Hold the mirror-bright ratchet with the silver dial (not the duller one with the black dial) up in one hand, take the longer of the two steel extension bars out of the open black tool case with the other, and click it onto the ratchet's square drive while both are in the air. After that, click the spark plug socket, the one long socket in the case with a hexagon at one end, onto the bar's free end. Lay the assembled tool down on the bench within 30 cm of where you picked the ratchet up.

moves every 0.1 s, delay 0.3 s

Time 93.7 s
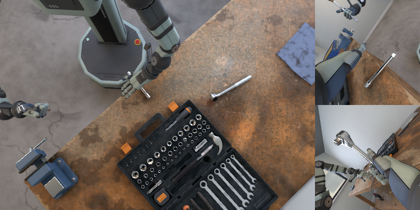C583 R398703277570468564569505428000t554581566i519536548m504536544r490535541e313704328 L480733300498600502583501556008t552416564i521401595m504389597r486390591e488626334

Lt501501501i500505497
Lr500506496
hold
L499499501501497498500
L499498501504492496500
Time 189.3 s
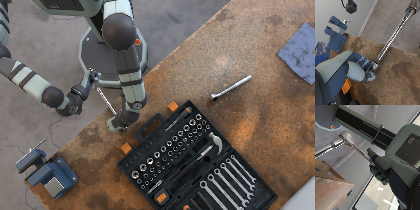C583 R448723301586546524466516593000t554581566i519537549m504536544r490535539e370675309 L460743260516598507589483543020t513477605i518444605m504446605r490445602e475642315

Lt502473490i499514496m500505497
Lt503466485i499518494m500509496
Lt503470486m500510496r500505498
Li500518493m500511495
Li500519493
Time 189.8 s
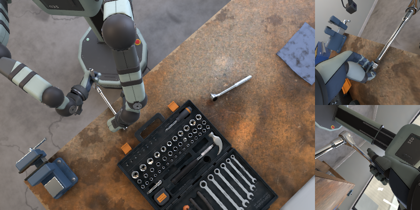C583 R448723301586546524466516593000t554581566i519537549m504536544r490535539e370675309 L460743260516598507589483543016t514474604i517445605m503447605r490449602e475642315

Lt502471486
Lt501471486
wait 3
L500499502499501501500
L500499502498502502500
L501499502497503503500
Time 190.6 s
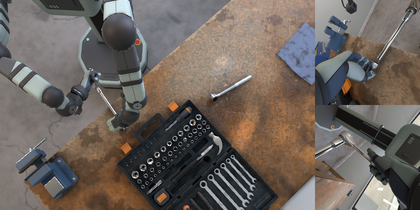C583 R448723301586546524466516593000t554581566i519537549m504536544r490535539e370675309 L460743260516598507589483543015t514474604i518445605m502447605r489451602e475642315

L501499501496503504500
L500499501496503504500
L500499501497503503500t500471486
L500499502498503503500
L500499502498502503500
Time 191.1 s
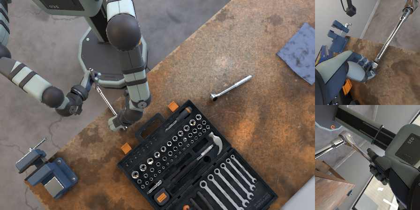C583 R448723301586546524466516593000t554581566i519537549m504536544r490535539e370675309 L460743260510599502592490539015t514474604i518445605m502447605r489451602e478643315

hold
hold
hold
L499499501
hold
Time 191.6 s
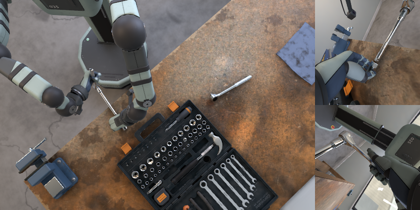C583 R448723301586546524466516593000t554581566i519537549m504536544r490535539e370675309 L461743260506600499593495537015t514474604i518445605m502447605r489451602e480644315

Lt499471486
hold
hold
R500498501
hold
R500498501
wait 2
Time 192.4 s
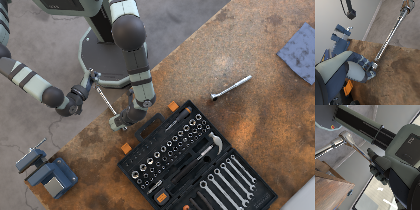C583 R448723301586546524466516593000t554581566i519537549m504536544r490535539e370675309 L461743260506600499593495537015t513474604i518445605m502447605r489450602e480644315

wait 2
R500499500
R501499499
R501498498
R501498498
hold
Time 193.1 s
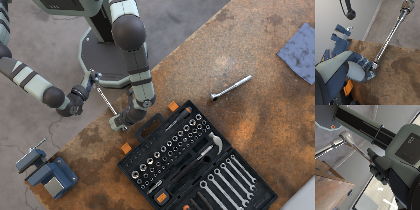C583 R448723301586546524466516593000t554581566i519537549m504536544r490535539e372674309 L461743260506600499593495537015t513474604i518445605m502447605r489450602e480644315

hold
hold
R498499502
R498499504
R498499505
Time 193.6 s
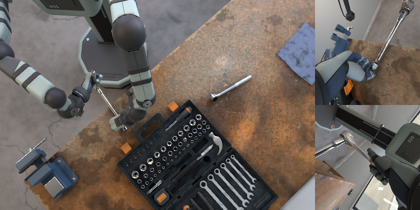C583 R449723300585546523466515593000t553581566i519537549m504536544r490535539e373674309 L461743260506600499593495537015t512474604i517445605m502447605r489450602e481644315

R497498505 L499500502
L499500502
hold
hold
hold
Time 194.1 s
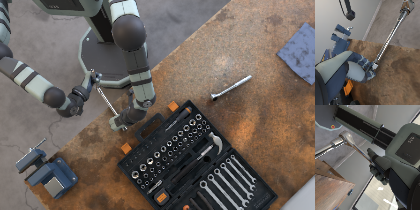C583 R448723301586546523466516593000t554581566i519537549m504536544r490535539e371674309 L461743260506600499593495536015t512474604i517446605m502447605r489450602e481644315

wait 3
L499500502500499500500
L500500502500498500500
L500500502500497500500
L500500502500497500500
hold
hold
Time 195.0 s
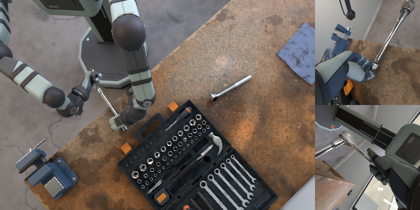C583 R448723301586546524466516593000t554581566i519537549m504536544r490535539e371674309 L461743260506600499592495538015t512474604i517446605m502447605r489450602e481644315

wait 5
R499499502
R500499501
hold
R500498501
hold
R500499500
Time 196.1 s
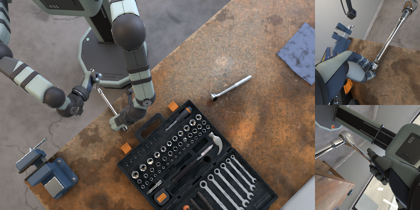C583 R449723301586546524466515593000t554581566i519537549m504536544r490535539e372674309 L461743260506600499592495540015t512474604i518446605m502447605r489450602e481643315

hold
hold
hold
hold
hold
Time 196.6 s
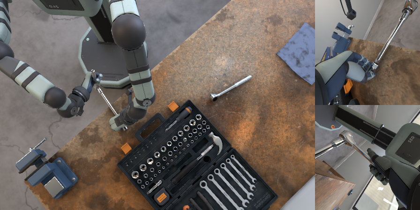C583 R449723300585546523466515593000t554581566i519537549m504536544r490535539e372674309 L461743260506600499591495540015t512474604i518446605m502447605r489450602e481643315

R499498502
hold
hold
R499498502 Lt502471487m502511495
hold
R499497502
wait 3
R499498502
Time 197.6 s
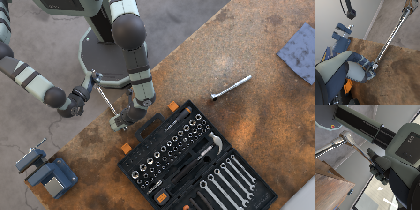C583 R449723301586546524466515593000t554581566i519537549m504536544r490535539e372674309 L461743260506600499591495540015t512474604i518446605m504447605r489450602e481643315

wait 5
R499498501
Li499518493m500510496
R499498500
R500499500
R500499500
R500499500
hold
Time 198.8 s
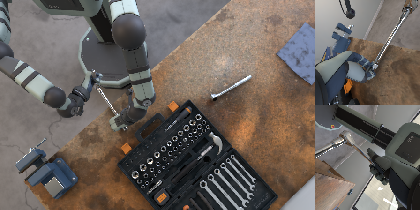C583 R449722300585546523466515593000t554581566i519537549m504536544r490535539e373674309 L461743260506600499591495540015t512474604i517446605m504447605r489450602e481643315

hold
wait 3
R500499502498499500500
R500499503498499501500
R500500503497499502500
R500500503497499502500
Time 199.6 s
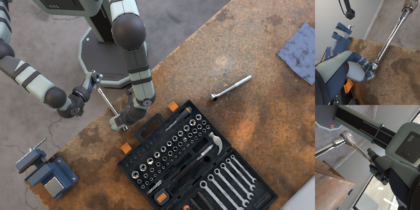C583 R449723300585547523466515593000t553581566i519537549m504536544r490535539e373674310 L461743260506600499591495540015t512474604i517446605m504447605r489450602e481644315

R500499504497500502500
R500499504498500502500
hold
hold
hold
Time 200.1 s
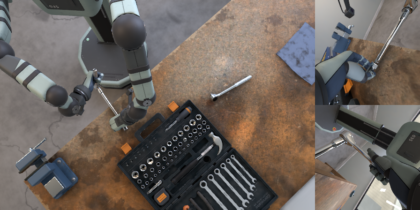C583 R450723301584550522466516593000t554581566i519537549m504536544r490535539e374673310 L461743260506600499591495540015t512474604i517446605m504447605r489450602e481643315

R499499502499499500500
hold
hold
hold
R499498501
R499498500
